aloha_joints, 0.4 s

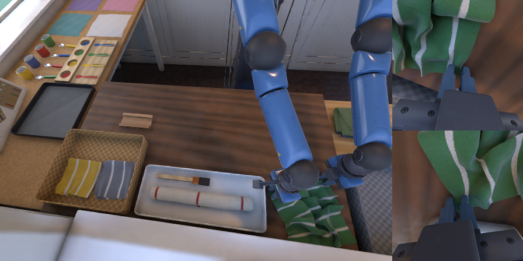R joints -9 50 20 0 -70 -88, 663 -128 834, 0 0 -100, 99 11 0, 13. L joints -15 47 28 0 -74 -71, 645 63 833, 1 0 -100, -100 -7 -1, 13. Torso joints 736. Base. Camera 772 -371 1540, -49 0 -87, 12 99 -6
[-0.263, 0.813, 0.484, 0.002, -1.289, -1.242, 0.14, -0.150, 0.879, 0.352, -0.004, -1.229, -1.528, 0.14, 0.736, 0.000, 0.000, 0.000]

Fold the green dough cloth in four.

[-0.259, 0.849, 0.406, 0.004, -1.249, -1.241, 0.03, -0.150, 0.940, 0.219, -0.004, -1.152, -1.528, 0.00, 0.735, 0.000, 0.000, 0.000]
